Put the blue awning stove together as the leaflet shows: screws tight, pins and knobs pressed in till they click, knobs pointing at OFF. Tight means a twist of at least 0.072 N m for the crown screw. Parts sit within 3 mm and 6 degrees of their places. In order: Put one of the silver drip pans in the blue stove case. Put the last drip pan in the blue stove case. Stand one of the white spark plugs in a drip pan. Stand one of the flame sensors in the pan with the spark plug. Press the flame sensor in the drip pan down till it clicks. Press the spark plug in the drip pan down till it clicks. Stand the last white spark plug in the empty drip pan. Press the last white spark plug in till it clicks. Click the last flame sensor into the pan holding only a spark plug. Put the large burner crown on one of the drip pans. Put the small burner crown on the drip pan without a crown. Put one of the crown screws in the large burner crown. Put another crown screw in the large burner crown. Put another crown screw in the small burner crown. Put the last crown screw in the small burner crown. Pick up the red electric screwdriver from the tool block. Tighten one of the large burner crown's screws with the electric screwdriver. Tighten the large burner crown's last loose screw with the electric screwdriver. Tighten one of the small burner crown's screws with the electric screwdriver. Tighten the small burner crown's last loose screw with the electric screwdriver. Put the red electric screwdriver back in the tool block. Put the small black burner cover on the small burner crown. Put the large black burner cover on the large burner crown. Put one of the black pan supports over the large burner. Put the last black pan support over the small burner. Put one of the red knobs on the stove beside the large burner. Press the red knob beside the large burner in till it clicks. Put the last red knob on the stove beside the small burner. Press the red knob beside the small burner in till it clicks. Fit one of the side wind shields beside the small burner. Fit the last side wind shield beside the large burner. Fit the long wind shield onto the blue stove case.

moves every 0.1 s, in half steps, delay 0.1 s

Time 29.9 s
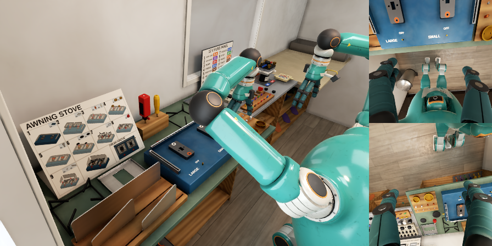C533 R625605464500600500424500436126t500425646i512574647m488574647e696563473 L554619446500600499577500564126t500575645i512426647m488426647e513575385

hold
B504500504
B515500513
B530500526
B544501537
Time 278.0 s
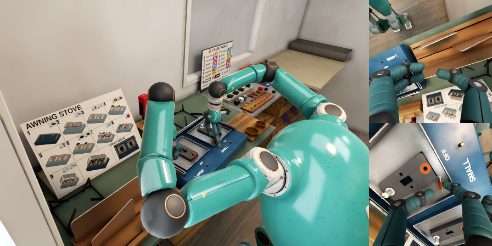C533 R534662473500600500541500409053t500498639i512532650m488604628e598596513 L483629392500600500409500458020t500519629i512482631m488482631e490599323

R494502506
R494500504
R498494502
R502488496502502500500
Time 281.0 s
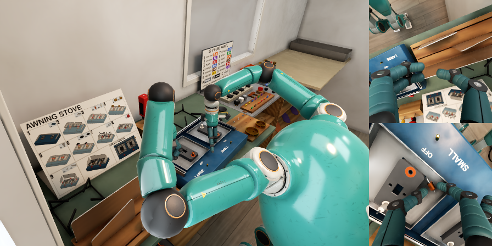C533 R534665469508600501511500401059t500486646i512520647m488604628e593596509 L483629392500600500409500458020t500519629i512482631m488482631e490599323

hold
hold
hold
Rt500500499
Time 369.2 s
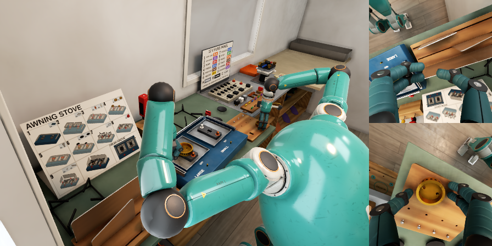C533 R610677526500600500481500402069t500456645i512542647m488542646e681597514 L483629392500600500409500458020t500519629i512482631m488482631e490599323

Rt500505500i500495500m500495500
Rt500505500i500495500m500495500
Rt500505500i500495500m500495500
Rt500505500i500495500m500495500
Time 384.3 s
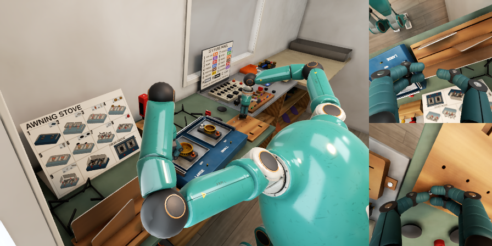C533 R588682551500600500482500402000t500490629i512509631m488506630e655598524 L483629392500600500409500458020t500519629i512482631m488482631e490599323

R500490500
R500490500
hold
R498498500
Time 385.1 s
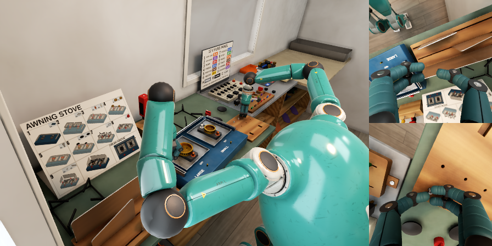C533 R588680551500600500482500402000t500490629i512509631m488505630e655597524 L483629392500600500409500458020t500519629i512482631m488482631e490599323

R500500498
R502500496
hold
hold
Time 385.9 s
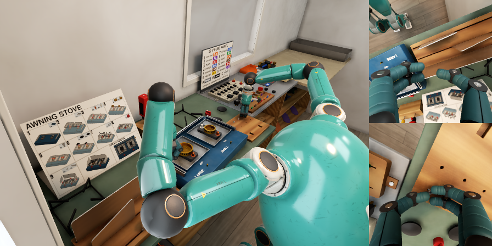C533 R589680550500600500482500402000t500490629i512509631m488505630e656597524 L483629392500600500409500458020t500519629i512482631m488482631e490599323

R498500504
hold
hold
hold
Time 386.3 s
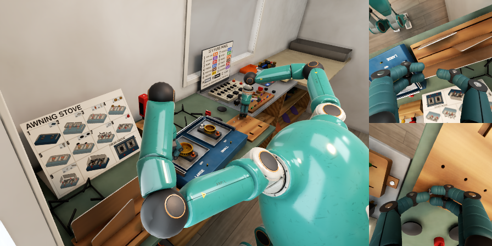C533 R588680551500600500482500402000t500490629i512509631m488505630e656597524 L483629392500600500409500458020t500519629i512482631m488482631e490599323

hold
hold
R500492500
R500484500
R496476496
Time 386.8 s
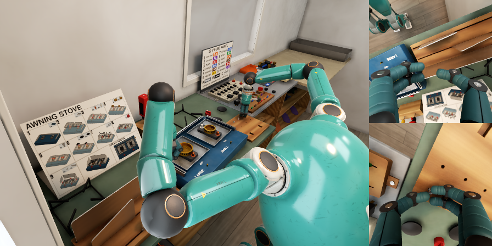C533 R588679551500600500482500402000t500490629i512509631m488505630e656597524 L483629392500600500409500458020t500519629i512482631m488482631e490599323

R492472490
R480466478498502500500e492480496
R470462464498504500500
R460454454498504500500
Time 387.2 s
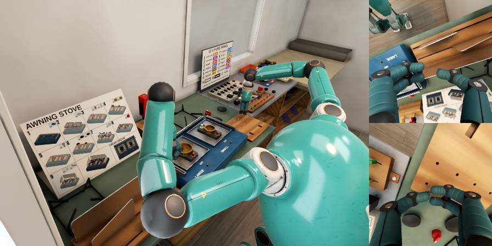C533 R586673548500600500482500402000t500490629i512509631m488505630e655595524 L483629392500600500409500458020t500519629i512482631m488482631e490599323

R456450448
R452446444498502502500
R452448444496504500500
R450452442496504500500e460474494
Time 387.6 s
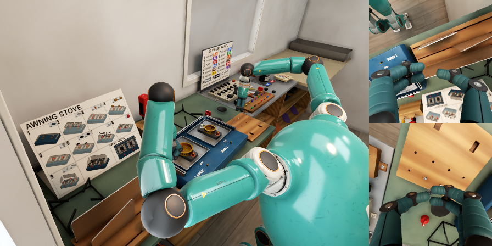C533 R577663537500600499480499402000t500490629i512509631m488505630e651590523 L483629392500600500409500458020t500519629i512482631m488482631e490598323

R446458438498504502500e458472492
R444468436498504502500e454476492
R442478434498504500500
R442488430496504500500
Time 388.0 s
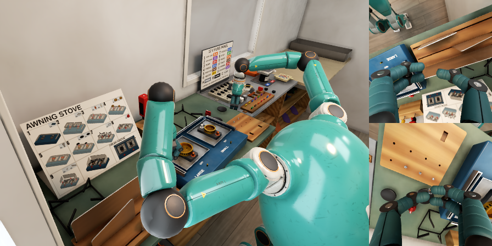C533 R566654523499600498476498403000t500490629i512509631m488505630e642584521 L483629392500600500409500458020t500519629i512482631m488482631e490599323

R442496430
R440500430498502502500
R440500432498504502500
R442500432e438488480
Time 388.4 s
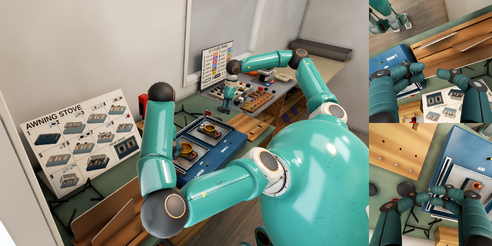C533 R554652508499600496474496403000t500490629i512509631m488505630e629582519 L483629392500600500409500458020t500519629i512482631m488482631e490599323

R442498432498504502500e438486476
R440498430498504502500
R442500432
R440500432498502502500
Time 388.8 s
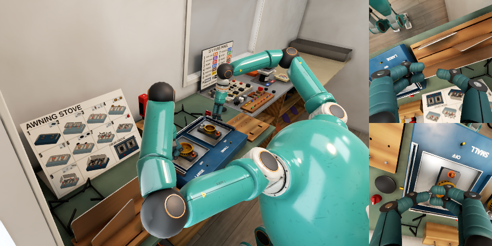C533 R541652492499600495471495404000t500490629i512509631m488505630e614580514 L483629392500600500409500458020t500519629i512482631m488482631e490599323

R440498430498504502500
R442498430498504502500
R442500432498504502500
R442500432
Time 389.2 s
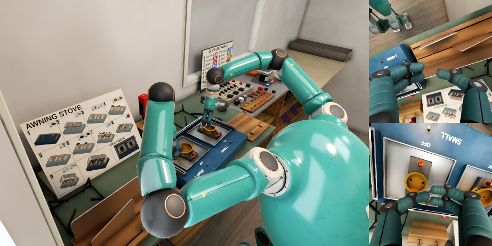C533 R529652477498600494469493405000t500490629i512509631m488505630e600580507 L483629392500600500409500458020t500519629i512482631m488482631e490599323

R442498432498502502500
R442498430498504502500
R442500432498504502500e444504440
R446506436498504502500
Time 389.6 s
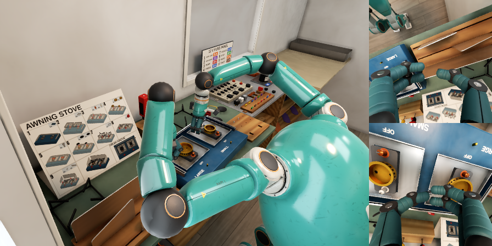C533 R516652461498600492467492406000t500490629i512509631m488505630e586581496 L483629392500600500409500458020t500519629i512482631m488482631e490599323

R450512440
R456518448498502502500
R462524458
R470524466500502502500
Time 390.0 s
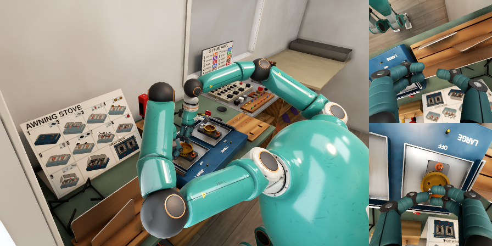C533 R506655448497600491465491407000t500490629i512509631m488505630e576585484 L483629392500600500409500458020t500519629i512482631m488482631e490599323

R478522474500502500500
R488512488
R498504496
R500500500500500502500
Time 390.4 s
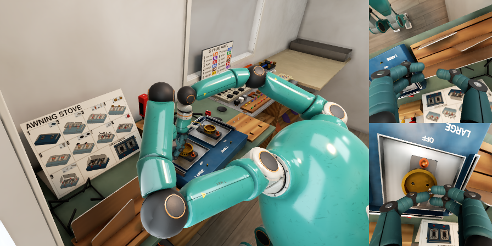C533 R501659442497600491463490407000t500490629i512509631m488505630e571589478 L483629392500600500409500458020t500519629i512482631m488482631e490599323

hold
hold
hold
hold
R506502504
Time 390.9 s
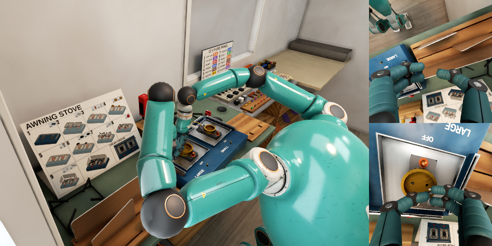C533 R501659442496599491464490407000t500490629i512509631m488505630e571589478 L483629392500600500409500458020t500519629i512482631m488482631e490599323

R510506508
hold
R502502502
hold
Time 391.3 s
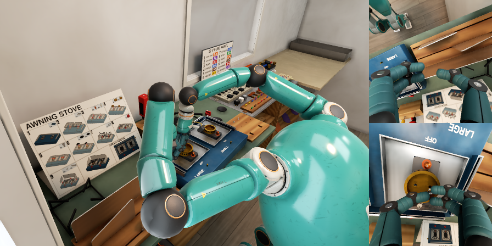C533 R502660443496599491464490407000t500490629i512509631m488505630e572589479 L483629392500600500409500458020t500519629i512482631m488482631e490599323

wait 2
R498508498
R498514498
R498512498
hold
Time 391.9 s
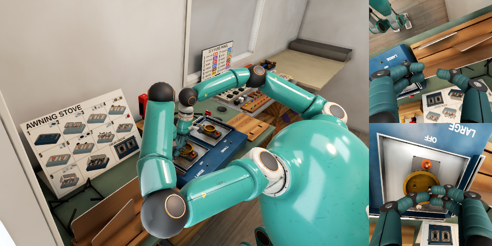C533 R502661443496599491463490407000t500490629i512509631m488505630e572589479 L483629392500600500409500458020t500519629i512482631m488482631e490599323

hold
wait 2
R500504500
R502508502
R502508502
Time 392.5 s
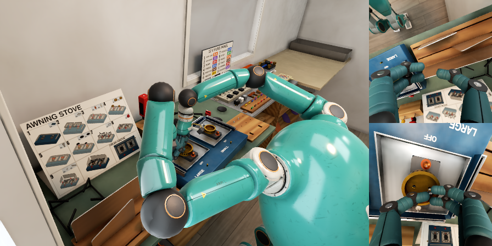C533 R502662443496599491463490407000t500490629i512509631m488505630e571590479 L483629392500600500409500458020t500519629i512482631m488482631e490599323

hold
R500502500
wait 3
Rt500501500i500500501
Rt500498500i500502500m500502500
Rt500497500i500503500m500503500
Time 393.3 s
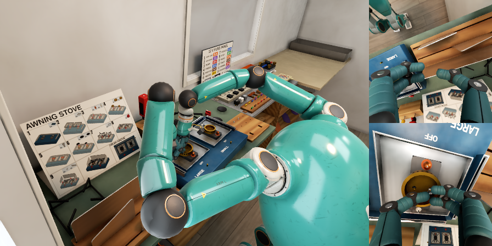C533 R502663443496599491464490407000t500490629i512509631m488505629e571590480 L483629392500600500409500458020t500519629i512482631m488482631e490599323

Rt500495500i500505500m500505500
Ri500506500m500508501
Ri500506500m500509501
Rm500509502
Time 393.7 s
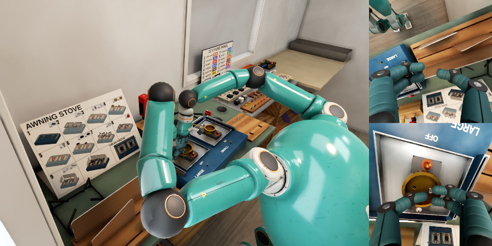C533 R502663443496599491463490407008t500486630i512512630m488509629e571590480 L483629392500600500409500458020t500519629i512482631m488482631e490599323

Ri500504501m500507502
Ri500504501
Rm500504502
Ri500503501m500503502
